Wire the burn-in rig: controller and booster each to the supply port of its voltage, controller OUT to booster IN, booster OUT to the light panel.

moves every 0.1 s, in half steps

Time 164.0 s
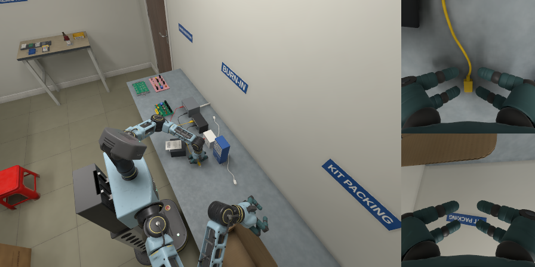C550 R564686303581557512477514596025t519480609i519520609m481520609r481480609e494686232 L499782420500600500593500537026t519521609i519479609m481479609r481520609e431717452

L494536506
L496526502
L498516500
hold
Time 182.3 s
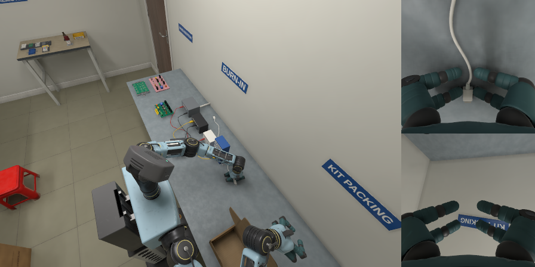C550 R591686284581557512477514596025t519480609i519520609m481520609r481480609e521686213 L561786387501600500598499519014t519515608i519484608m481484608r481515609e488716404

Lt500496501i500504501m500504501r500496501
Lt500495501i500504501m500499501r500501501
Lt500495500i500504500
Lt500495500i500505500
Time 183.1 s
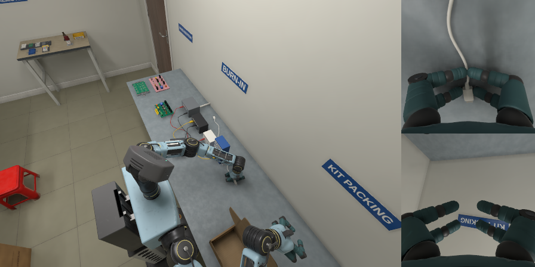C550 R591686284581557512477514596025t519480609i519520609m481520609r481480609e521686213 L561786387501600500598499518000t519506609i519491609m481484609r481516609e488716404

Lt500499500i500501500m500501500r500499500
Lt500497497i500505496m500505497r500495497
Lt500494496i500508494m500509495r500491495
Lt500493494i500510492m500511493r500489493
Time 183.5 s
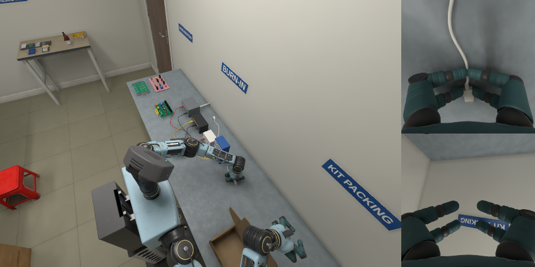C550 R591686284581557512477514596025t519480609i519520609m481520609r481480609e521686213 L561786387501600500598499518000t519505608i519492608m481485608r481514608e488716404

Lt500493495i500510493m500510494
Lr500491494
L498502502t500494496
L498500502
L498494502
L496486500
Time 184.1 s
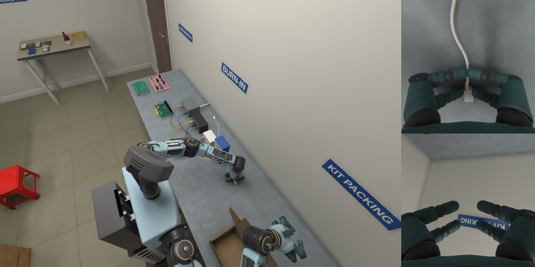C550 R591686284581558512477514596025t519480609i519520609m481520609r481480609e521686213 L561786387500600500598500519000t519505608i519492608m481486608r481514608e488716404

L496474500
L496460500
L496448500e503474516
L496442500
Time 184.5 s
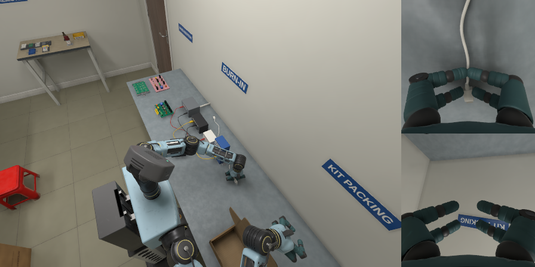C550 R591686284581557512477514596025t519480609i519520609m481520609r481480609e521686213 L561780386501600500598499519000t519505608i519493608m481486608r481514608e487714407

L498444500
L498454502
hold
hold
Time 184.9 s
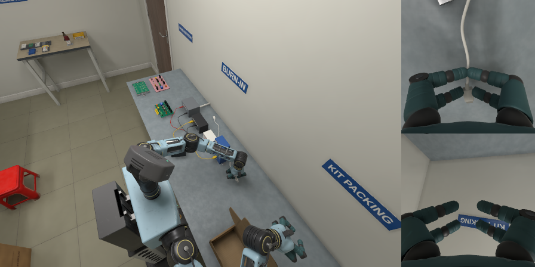C550 R591686284581558512477514596025t519480609i519520609m481520609r481480609e521686213 L561773387501600500598499519000t519505608i519493608m481486608r481514608e488711409

hold
L496498500
hold
L496496500
L496478500500498498500
L498452500498498496500
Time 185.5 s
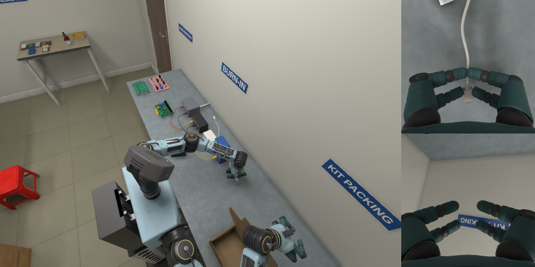C550 R591686284581558512477514596025t519480609i519520609m481520609r481480609e521686213 L561772387501600500598499519000t519505608i519493608m481486608r481514608e487710409

L498412500493494488500
L498378500491492480500
L498352500491492472500
L498340500494492466500
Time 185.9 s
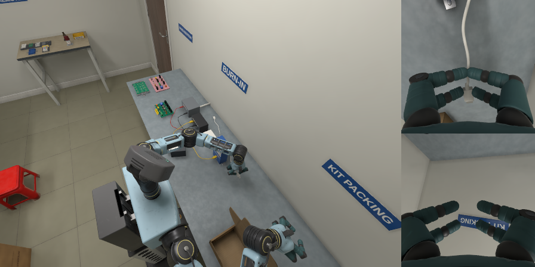C550 R591686284581558512476514596025t519480609i519520609m481520609r481480609e521686213 L562756386510599496597491522000t519505608i519493608m481486608r481514608e484705416

L498336500500492460500
L500334500506492456500e472442543
L500336500508494456500
L500336500510496455500
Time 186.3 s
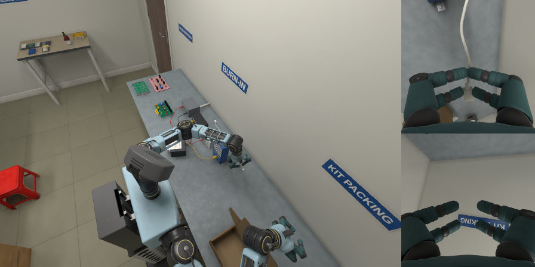C550 R591686284581558512477514596025t519480609i519520609m481520609r481480609e521686213 L562733386530596498592472526000t519505608i519493608m481486608r481514608e480697424

L500336500508498456500
L500336502506500456500
L500336502504500456500
L500338502500496456500
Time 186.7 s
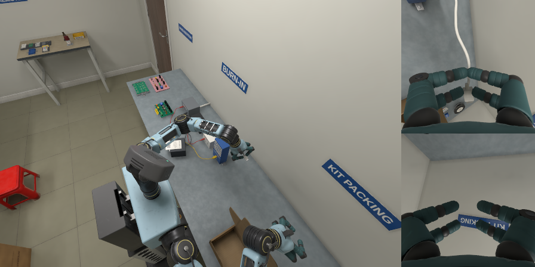C550 R591686284581558512477514596025t519480609i519520609m481520609r481480609e521686213 L564703387555584503581447525000t519505608i519493608m481486608r481514608e477688427

L498338500494490456500
L496338498484482457500
L496336498472472457500
L494336496464466458500
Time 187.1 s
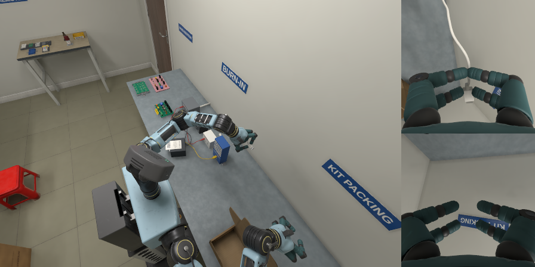C550 R591686284581557512477514596025t519480609i519520609m481520609r481480609e521686213 L564677387572569503564431535000t519505608i519493608m481486608r481514608e476681427

L496336496462468458500
L494338494466474458500
L494338494476484457500e497446484
L492340492486492457500
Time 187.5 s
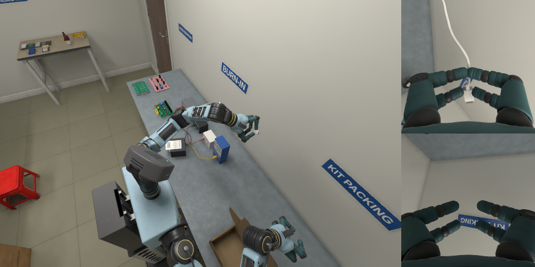C550 R591686284581557512477514596025t519480609i519520609m481520609r481480609e521686213 L564654386584554504543429556000t519505608i519493608m481486608r481514608e476673424

L488338493494498458500
L479342485496502462500
L459358470495504472500
L438388455493504486500
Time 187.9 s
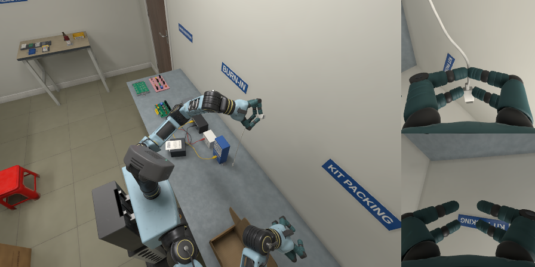C550 R591686284581557512477514596025t519480609i519520609m481520609r481480609e521685213 L562625383594534503525424560000t519505608i519493608m481486608r481514608e476663420

L423460446492506502500
L421534448493506518500
L438598465493504530500
L457634488498502538500
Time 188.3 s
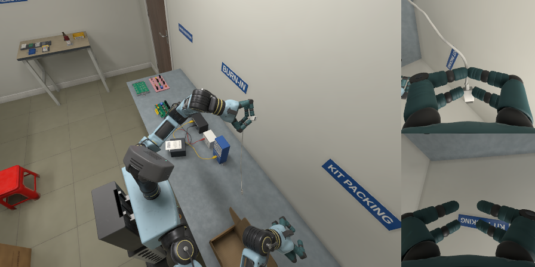C550 R591686284581557512477514596025t519480609i519520609m481520609r481480609e521686213 L551625375592538498531428562000t519505608i519493608m481486608r481514608e475661420

L467650514502500542500
L465654532504498542500
L458652548508496540500
L451646560510496538500
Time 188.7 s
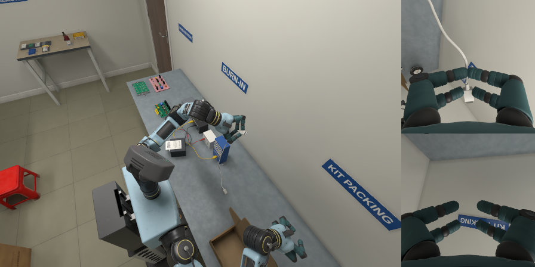C550 R591686284581558512476514596025t519480609i519520609m481520609r481480609e521686213 L545649378582557500545435562000t519505608i519493608m481486608r481514608e473670426

L447642569512494533500
L445638573513494527500
L444636577515492523500
L442634579515492521500e414562552
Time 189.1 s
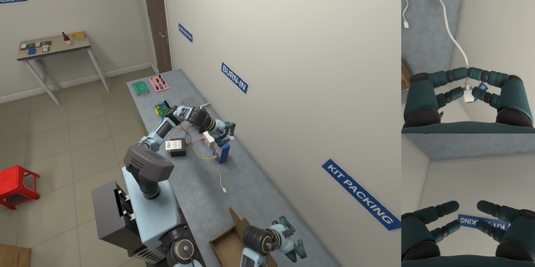C550 R591686284581558512476514596025t519480609i519520609m481520609r481480609e521685213 L537671390573568507552438559000t519505608i519493608m481486608r481514608e464682435

L440630581511492524500
L438628581507492530500
L436628579500484536500
L436628577492476538500
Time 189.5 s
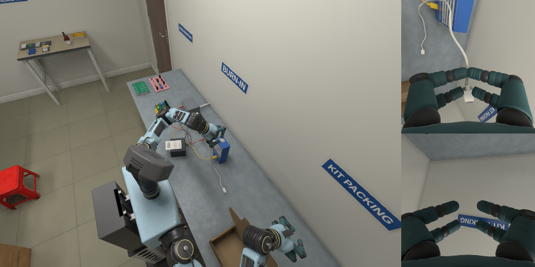C550 R591685284581557512476514596025t519480609i519520609m481520609r481480609e521685213 L528692403562577514558443559000t519505608i519493608m481486608r481514608e449691442

L435626575482460539500
L435624573472448537500
L435622569468436534500
L435620565465428532500
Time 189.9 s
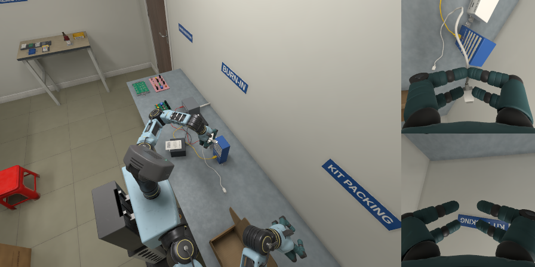C550 R591686284581558512476514596025t519480609i519520609m481520609r481480609e521685213 L518713415541590515550464579000t519505608i519493608m481486608r481514608e437696444

L437618561467424530500
L441614561467424530500
L445614561469424529500
L449616560471422529500
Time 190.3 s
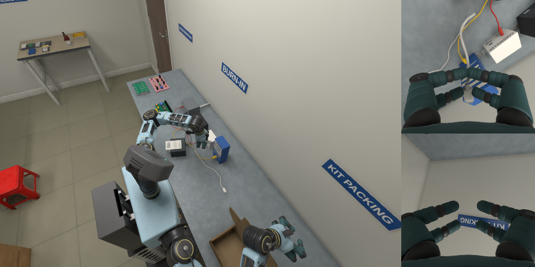C550 R591685284581557512476514596025t519480609i519520609m481520609r481480609e521685213 L508732425520597511516486598000t519505608i519493608m481486608r481514608e427699444

L451622562475424527500
L455628566479428525500
L459636568485442521500
L469638570491456514500
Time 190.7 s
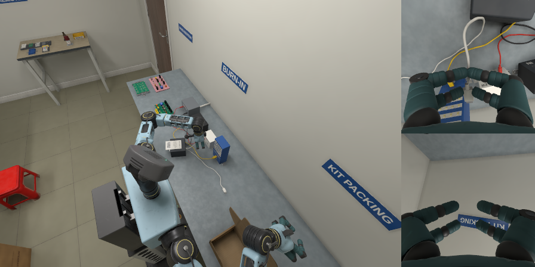C550 R591686284581558512476514596025t519480609i519520609m481520609r481480609e521685213 L501753435503600502478499598000t519505608i519493608m481486608r481514608e423702443

L487632563496472508500
L502618552500482502500e516530495
L514592535e524526497
L517564521
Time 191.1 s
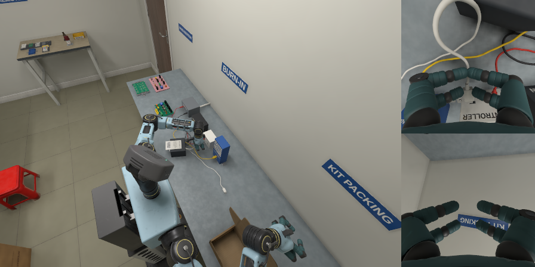C550 R591686284581557512477514596025t519480609i519520609m481520609r481480609e521686213 L500773444499600499465500593000t519505608i519493608m481486608r481514608e424707442

L515534511
hold
L502504500
hold
